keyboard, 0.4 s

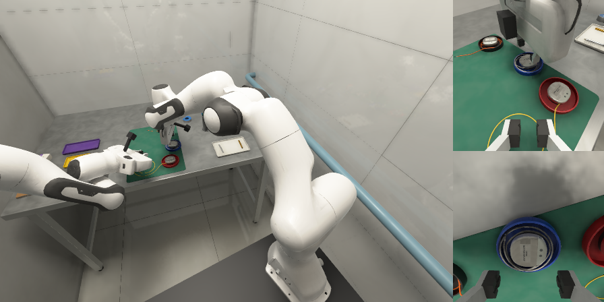R -290 661 826, -3 100 0, -1 0 -100, 58. L -377 621 664, 44 45 78, 87 0 -49, 16. Camera 719, 0 67 74, 100 0 0

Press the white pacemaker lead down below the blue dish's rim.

R> a29 f11 w4 k3 q20 j15 x28
